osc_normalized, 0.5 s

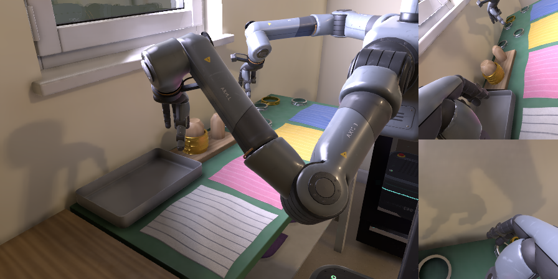R 598 -201 926, 4 1 -100, 64 -77 2, 96, tips 16 -13 121, 29 106 123, 6 107 125, -13 40 66. L 448 392 1004, 0 -1 -100, -60 80 -1, 96, tips 17 13 122, 29 -106 123, 6 -107 125, -18 -107 121. Base. Camera -34 967 1344, 52 -74 -43, -83 -56 -3

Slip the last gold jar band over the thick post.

[0.014, -0.665, -0.072, 0.000, -0.006, -0.267, -1.00, 0.000, 0.000, 0.000, 0.000, 0.000, 0.000, 0.000, 0.000, 0.000, 0.000, 0.000, 0.000, 0.000, 0.000, 0.000, 0.000, 0.000, 0.000, -1.00, 0.000, 0.000, 0.000, 0.000, 0.000, 0.000, 0.000, 0.000, 0.000, 0.000, 0.000, 0.000, 0.000, 0.000, 0.000]
